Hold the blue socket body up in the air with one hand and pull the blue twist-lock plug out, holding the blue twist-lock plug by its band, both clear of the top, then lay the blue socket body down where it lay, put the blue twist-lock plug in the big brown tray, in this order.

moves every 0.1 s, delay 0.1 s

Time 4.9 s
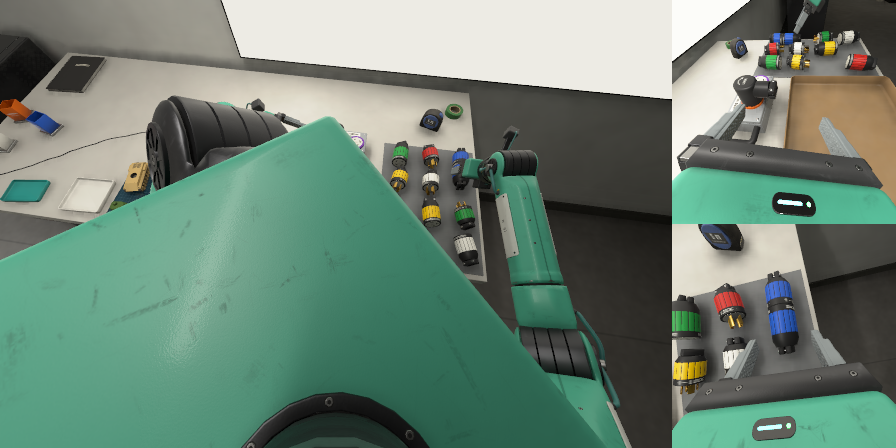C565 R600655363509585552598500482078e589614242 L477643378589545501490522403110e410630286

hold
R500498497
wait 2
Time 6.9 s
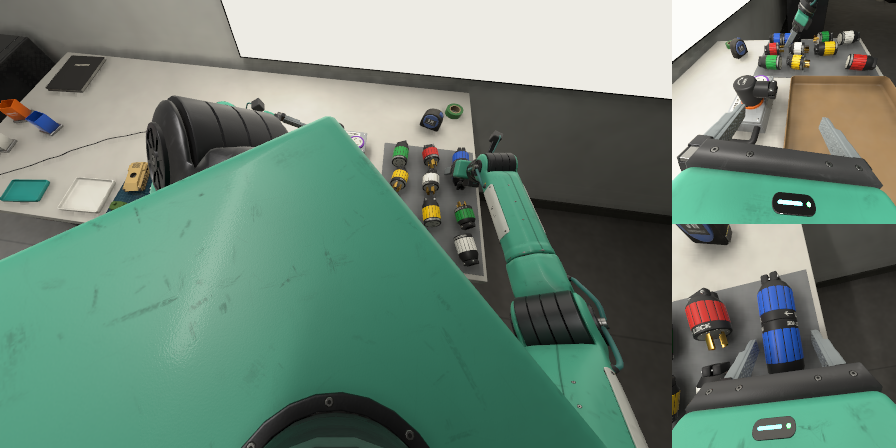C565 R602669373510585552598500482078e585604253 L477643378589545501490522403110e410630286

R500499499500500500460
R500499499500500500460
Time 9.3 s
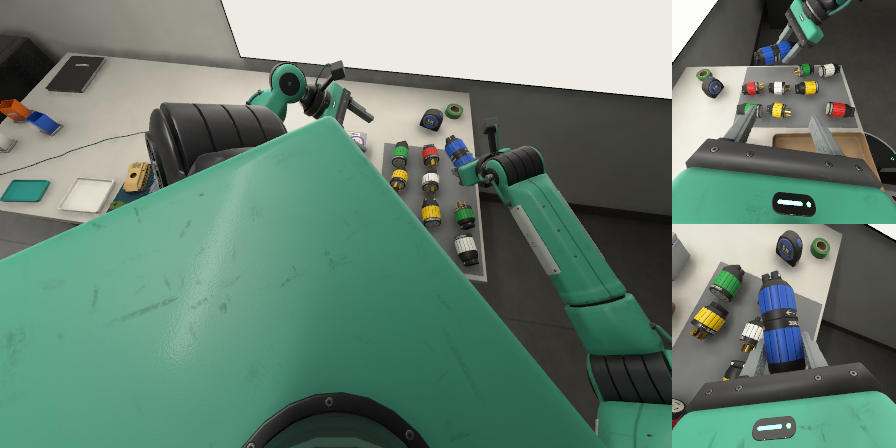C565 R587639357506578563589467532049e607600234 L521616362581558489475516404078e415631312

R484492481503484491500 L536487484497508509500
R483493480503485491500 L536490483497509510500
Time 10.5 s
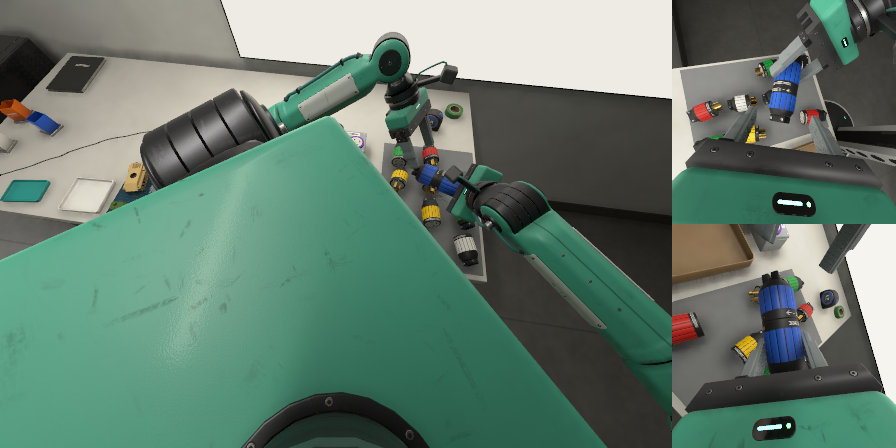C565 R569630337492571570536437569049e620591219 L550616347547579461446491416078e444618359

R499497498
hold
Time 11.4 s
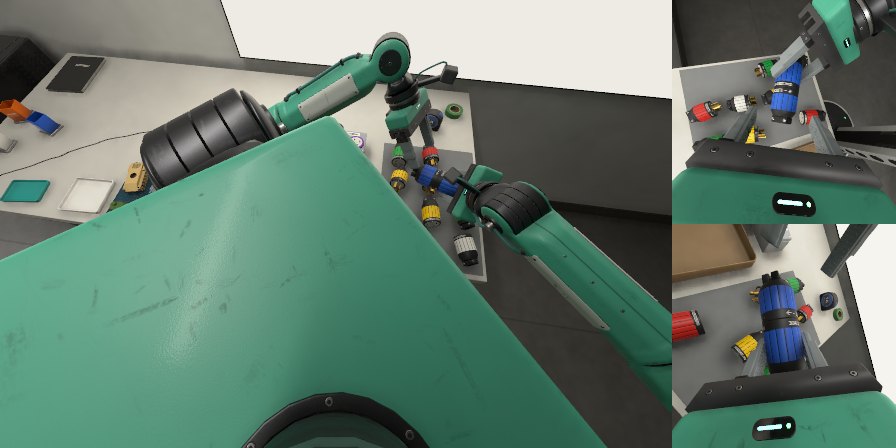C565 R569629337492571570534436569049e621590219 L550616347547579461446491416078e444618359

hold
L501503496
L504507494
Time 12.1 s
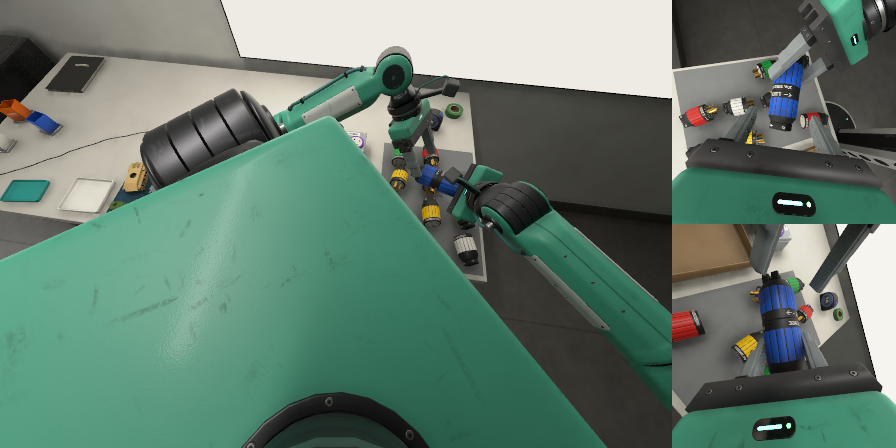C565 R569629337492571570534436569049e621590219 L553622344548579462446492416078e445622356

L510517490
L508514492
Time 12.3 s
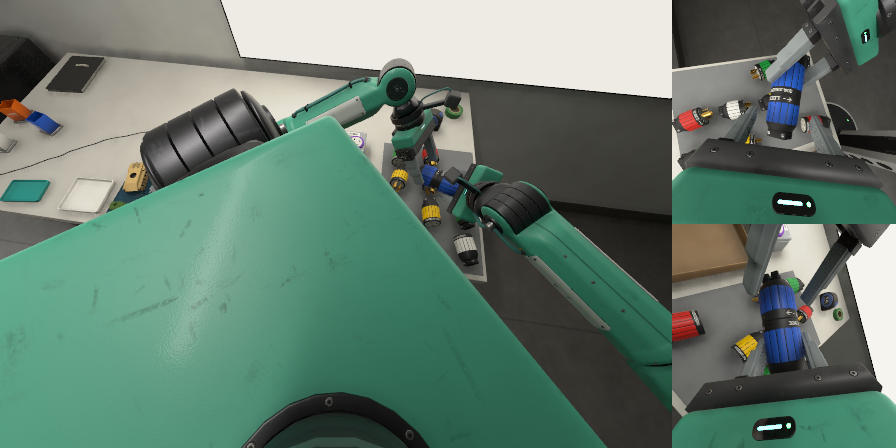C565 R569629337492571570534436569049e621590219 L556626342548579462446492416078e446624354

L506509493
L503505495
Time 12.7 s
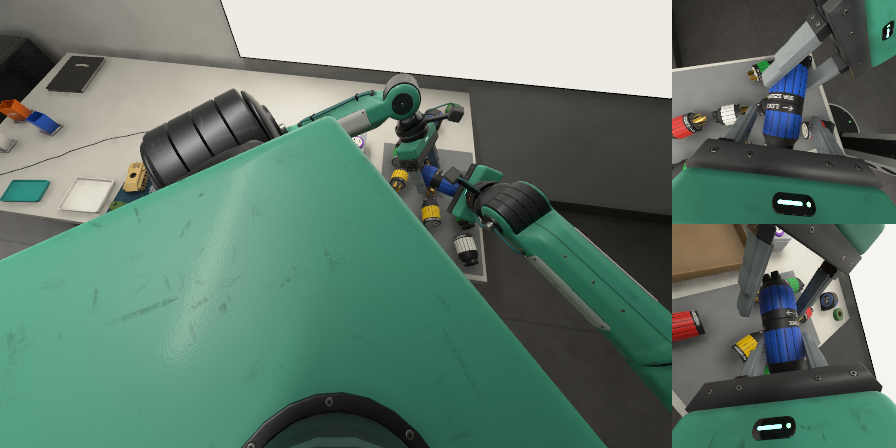C565 R569629337492571570534436569049e621590219 L558631339548579462446492416078e448626352

hold
L500499499500500500460
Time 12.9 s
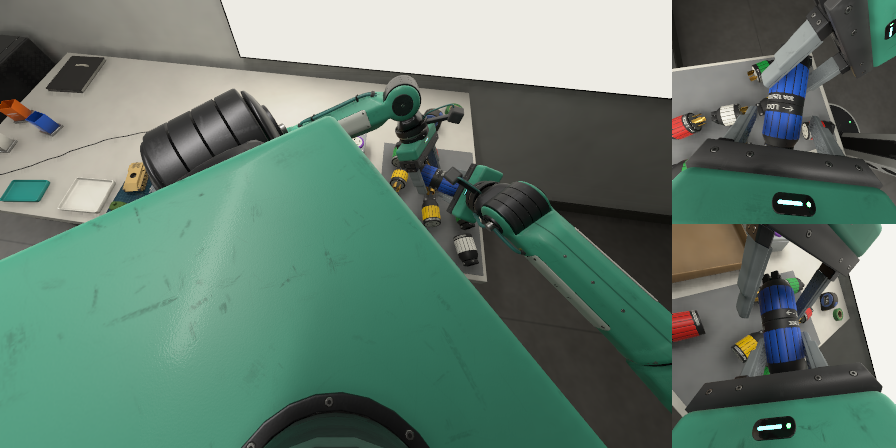C565 R569629337492571570534436569049e621590219 L559631339548579462446492416078e448626352

L500499499500500500460
L499499499500500500460
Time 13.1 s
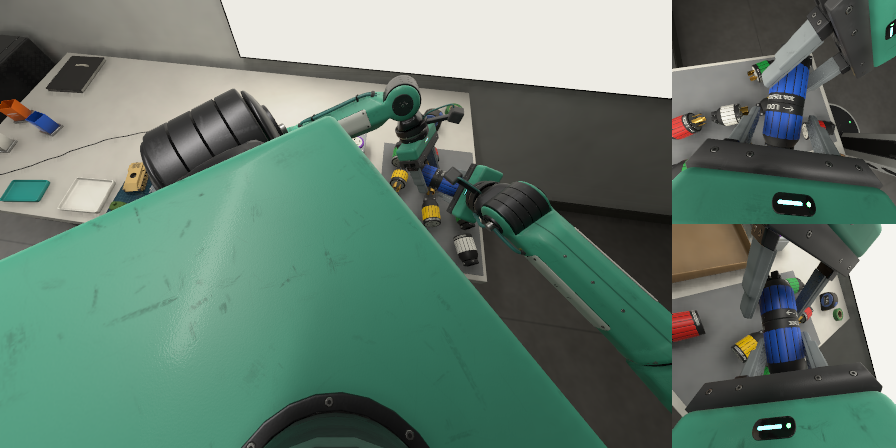C565 R569629337492571570534436569049e621590219 L559631339548579462446492416059e448626352

L499499498500500500460
L499499498500500500490
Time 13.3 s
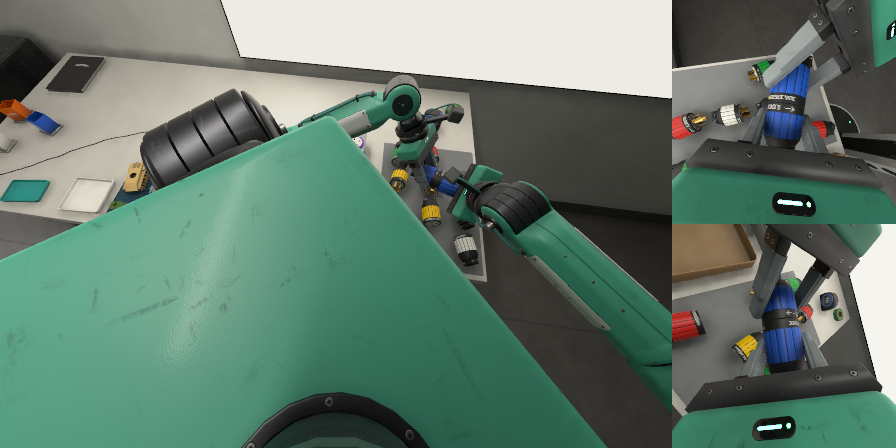C565 R568629337492571570534436569049e621590219 L559631339548579462446492416049e448626352

L499499498500500500490
L499499498500500500490
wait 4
L499498498498501502500
L499498498495501503500
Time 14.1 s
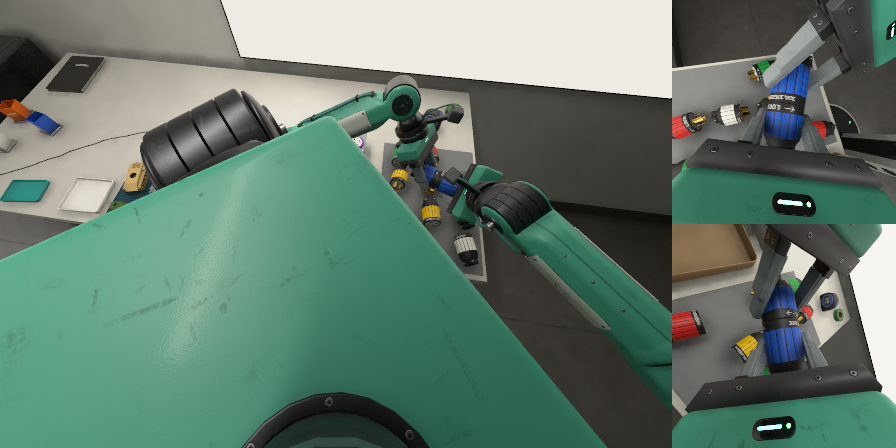C565 R568629337491571570533436569049e621590219 L559631339548579462446492416049e448626352

L499499497491502505500
L498499497489502507500
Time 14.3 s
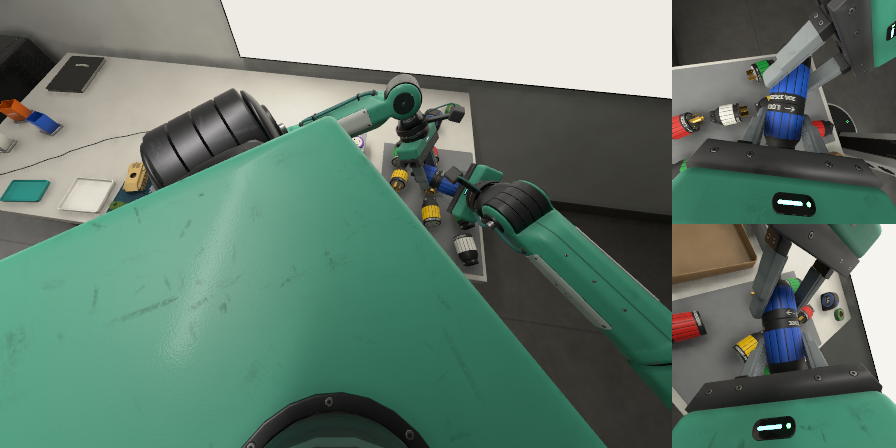C565 R568629337491572569534437570049e621590220 L559631339546579460446489417049e449626353

L498498496489502508500
L498498496489502508500
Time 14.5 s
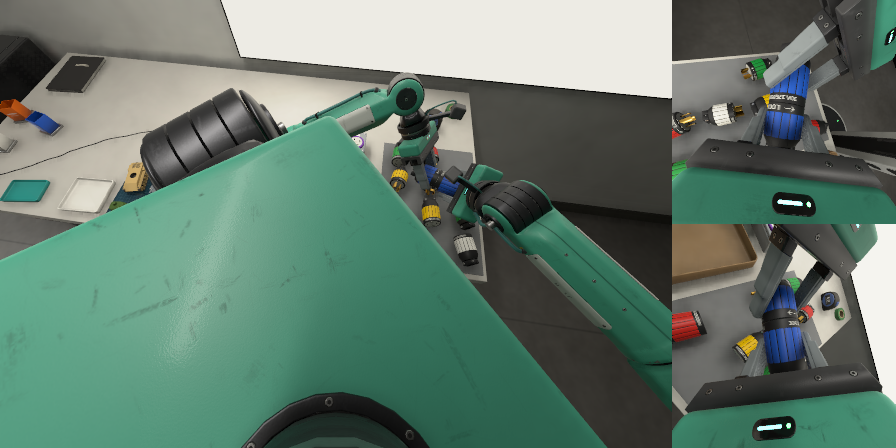C565 R568629337491572569534437570049e621590220 L558631339542578453445481419049e451626353

L498498496489502507500
L497499498491502505500
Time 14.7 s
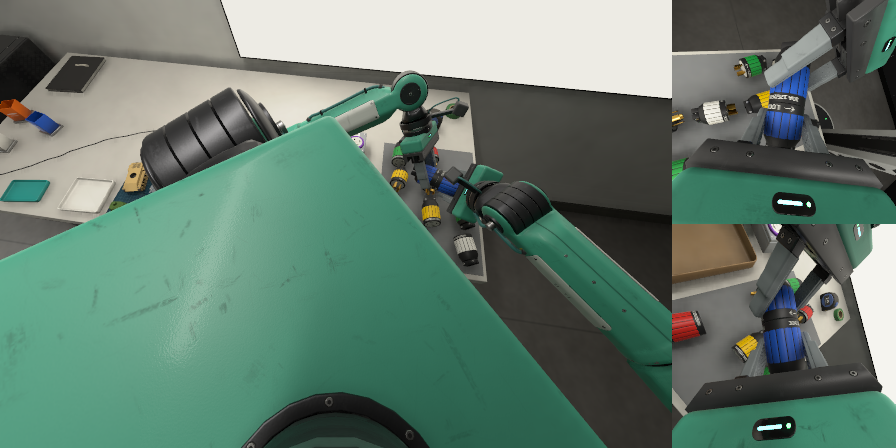C565 R568629337491571570534436569049e621590219 L558631339537576446446471421049e453626354

L496499499492502505500
L496499499494501504500
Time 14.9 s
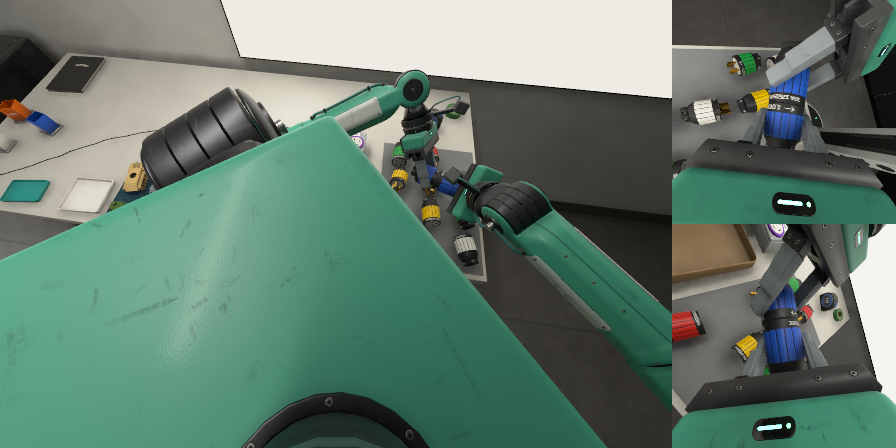C565 R568629337491571570534436569049e621590219 L558631339533573440446463424049e455626354

L496499500502500500500
L496499501507499497500
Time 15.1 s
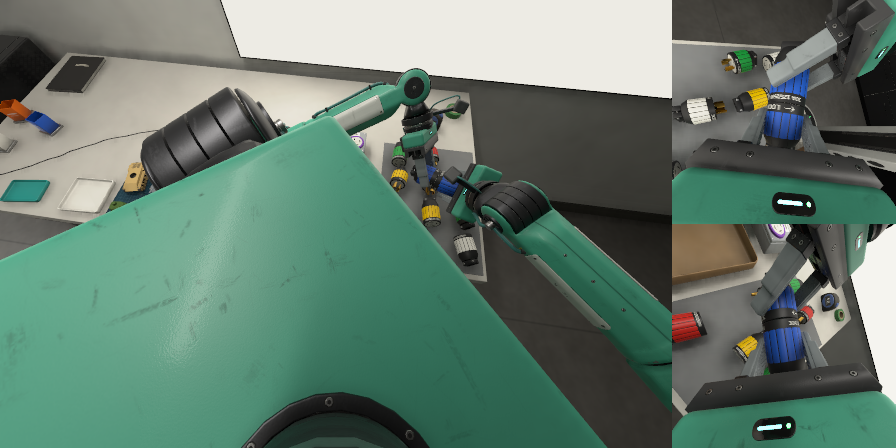C565 R568629337491572569534437570049e621590220 L557631339531571437447459426049e455626354

L496500501503500499500
L496499499496501502500
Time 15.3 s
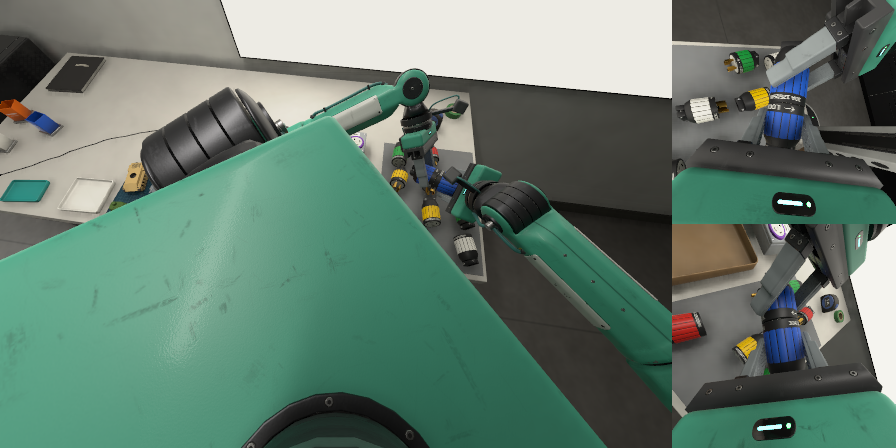C565 R568629337491571570534436569049e621590219 L557631339533573441447463424049e454626354

L498499499497501502500
L499499499501500500500
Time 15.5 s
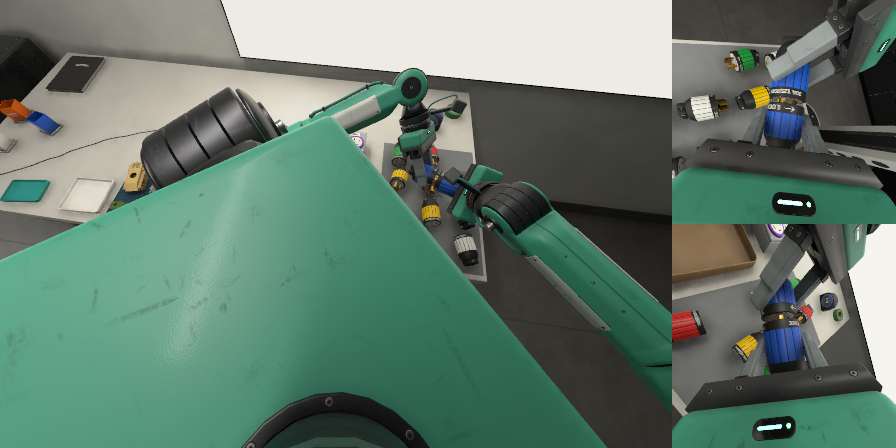C565 R568629337491571570534436569049e621590219 L556631340532572439447460425049e454626355

L498499499502500499500
L498499498
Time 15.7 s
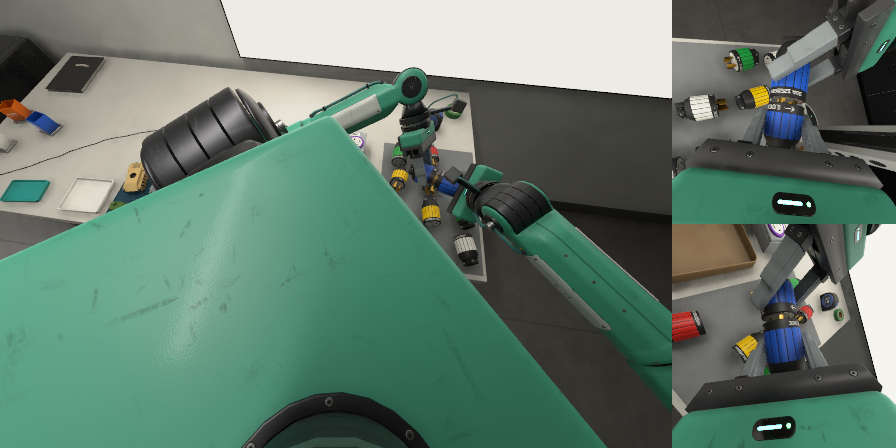C566 R568629337491571570534436569049e621590219 L556631340532572439447460425049e454626355

hold
hold
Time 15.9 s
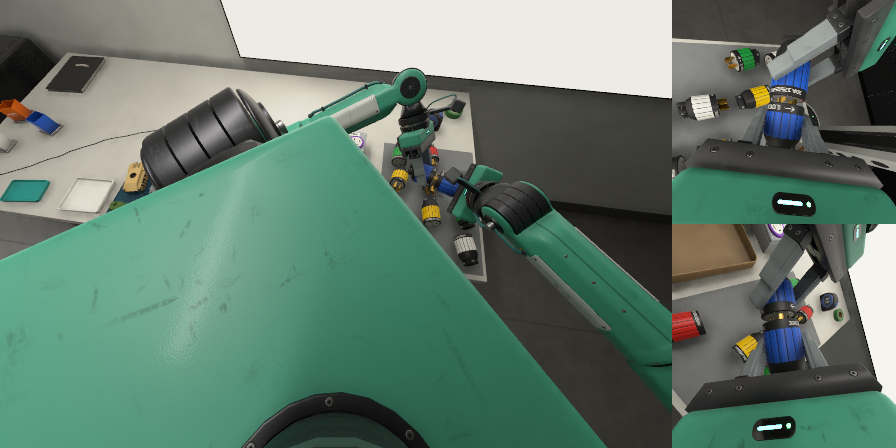C565 R568629337491571570534436569049e621590219 L556631340533573440447461425049e453626355

L497500500
L494500502
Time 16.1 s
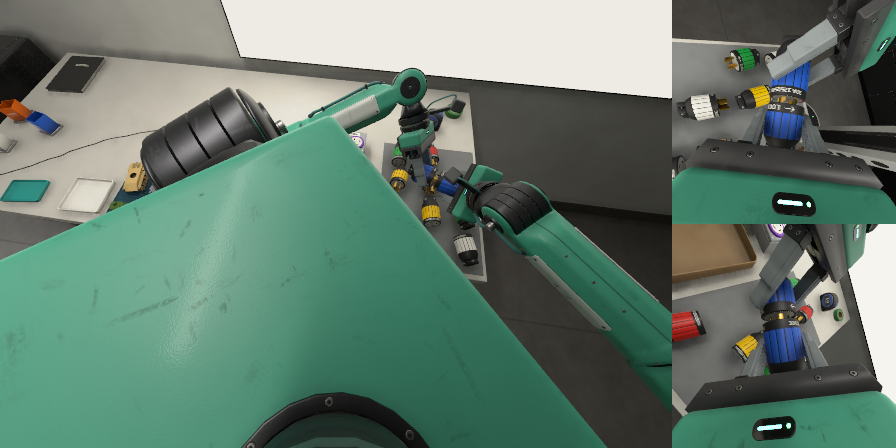C565 R568629337491571570534436569049e621590219 L556631340533573440447461425049e453626355

L491500503
L489500505
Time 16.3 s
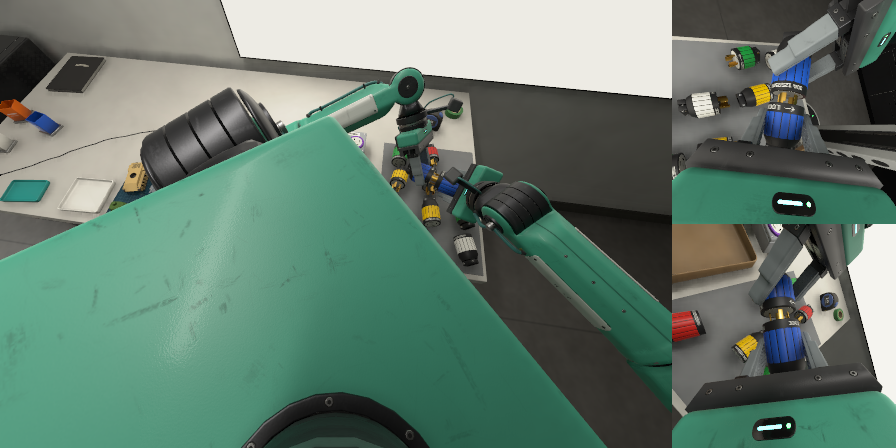C565 R568629337491571570534436569049e621590219 L555631341533573440447461425049e452625355

L487501506
L487500507
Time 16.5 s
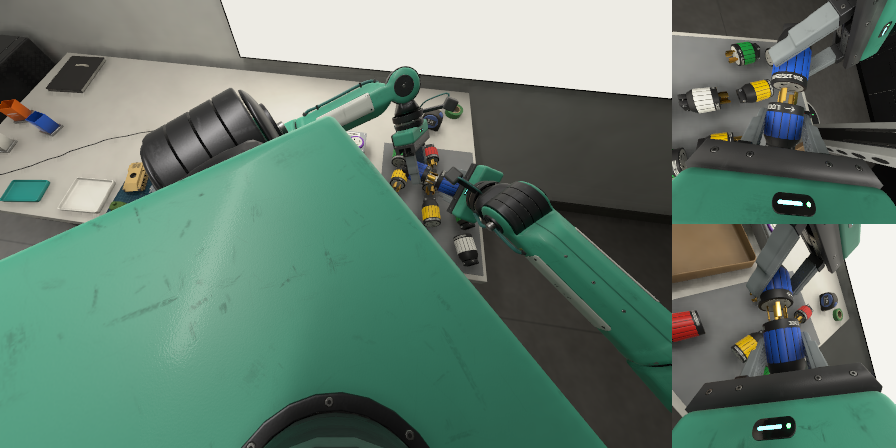C565 R569629337492571570534436569049e621590219 L552632342532573439446461425049e450625355

L489500505
L492500504
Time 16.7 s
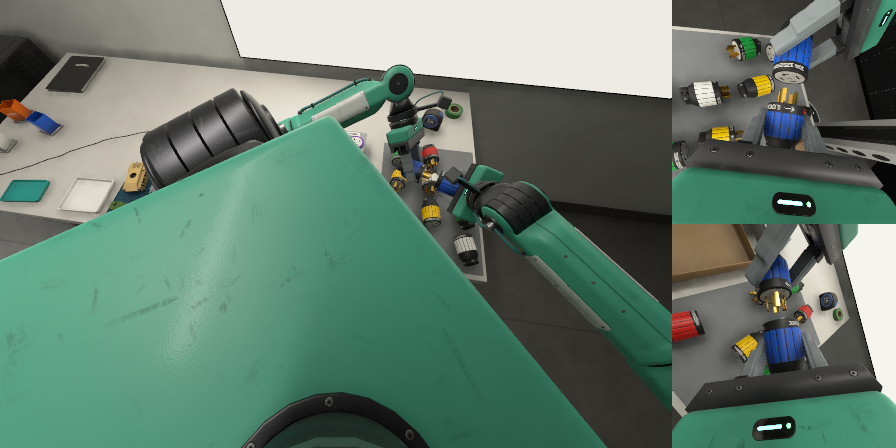C565 R569629337492571570534436569049e621590219 L549632344533573439446461425049e447624355

L495499502
hold
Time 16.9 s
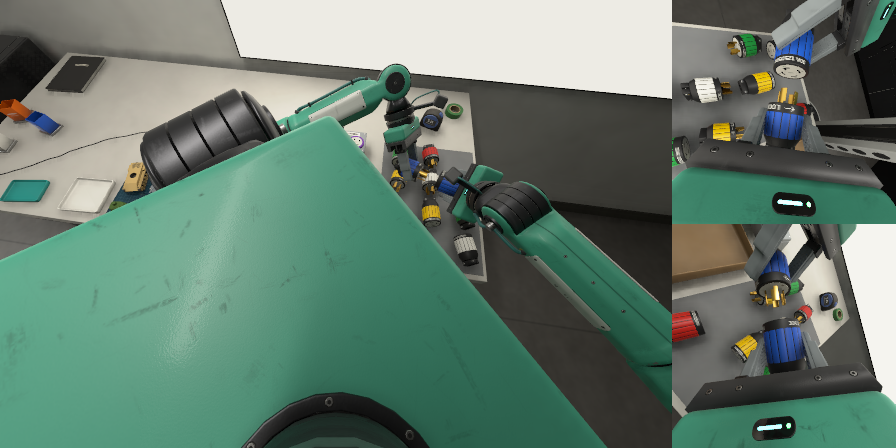C565 R569629337492571570534436569049e621590219 L548632345533573440447461425049e445623355

hold
hold
R502501501500503502500 L496498501
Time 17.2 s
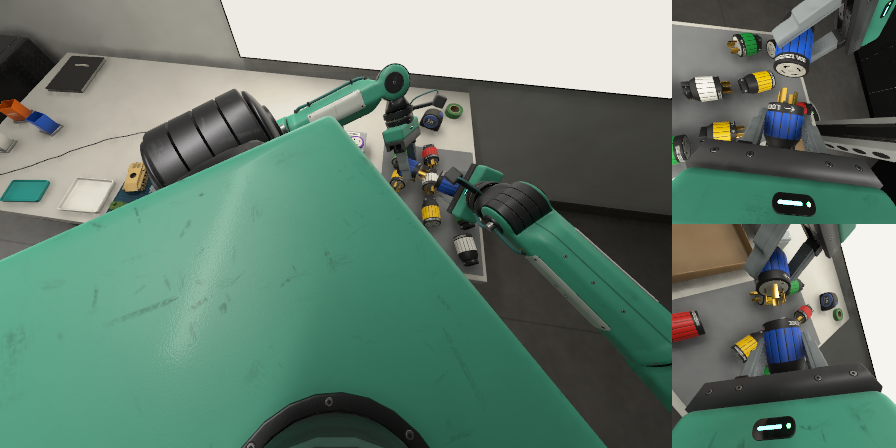C565 R569629337492571570534436569049e621590219 L548632345533573440447461425049e445623355

R505504504499506504500 L491498503
R508507508498510506500 L484499503502502499500e488498497
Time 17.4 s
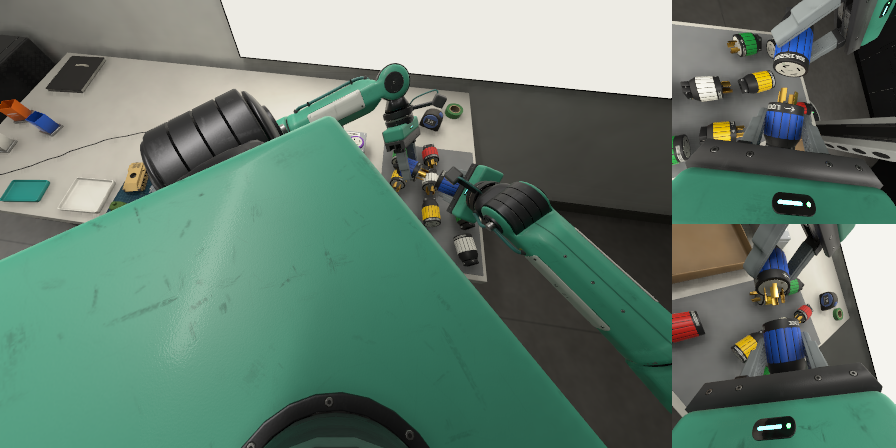C565 R569629338492571570536436568049e621591219 L547632345532573440446461425049e444623355

R511508511498513508500 L479500503504503498500
R512508513498514509500 L476501502504504498500
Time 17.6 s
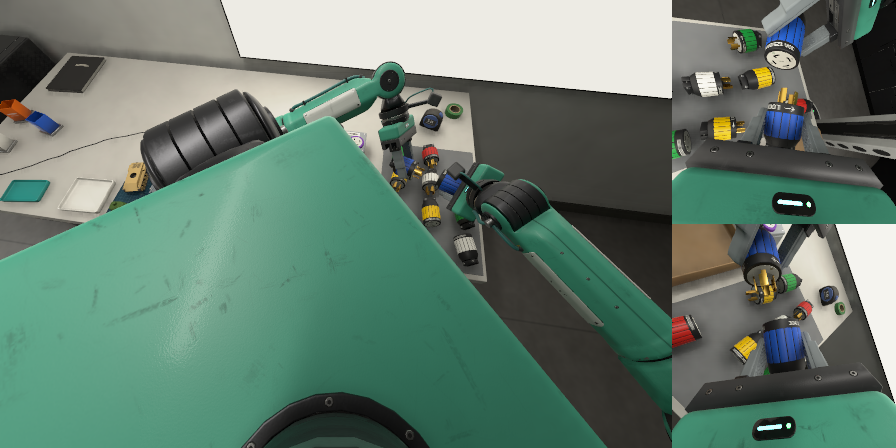C565 R571631340494572569543439567049e619593220 L544632346532573440445463425049e441622354

R513507514498515509500 L475502500504505498500
R514506514498516509500 L475503499504504498500
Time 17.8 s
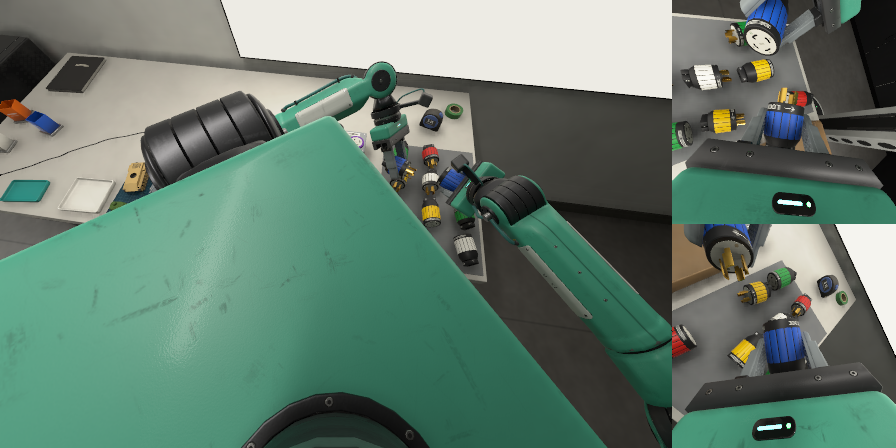C565 R574633343496572569554444562049e617595222 L539633347532574441443466425049e436621353

R515505514498516509500 L475503499504504498500
R515505514498515509500 L476502498504504499500
